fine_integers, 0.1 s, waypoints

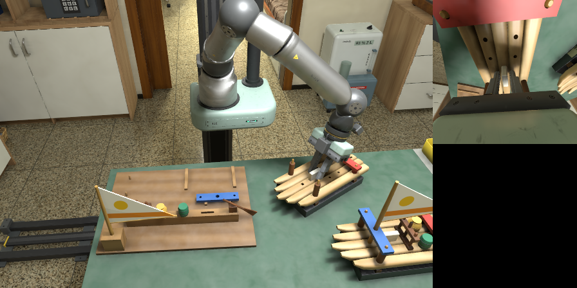R 473 251 83, 17 -31 -94, 88 48 0, 22. Camera 1148 -72 780, -77 4 -64, 7 100 -3
47296,25091,8308,14433,24254,-2590,2178

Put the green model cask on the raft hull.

47356,24960,10955,14564,24299,-2634,2178
